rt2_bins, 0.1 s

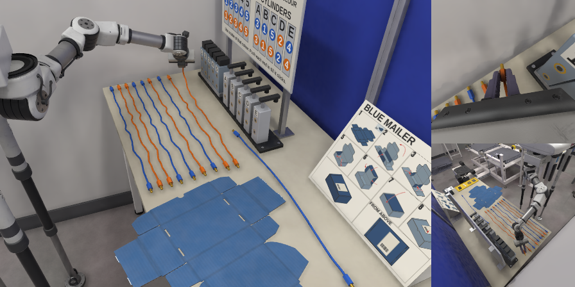R 816 512 77, 22 68 -70, 95 -32 -1, 14. Base. Camera 447 -968 847, 26 73 -63, 94 -33 0

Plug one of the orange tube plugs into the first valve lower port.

0 128 126 129 128 128 113 255 128 128 128
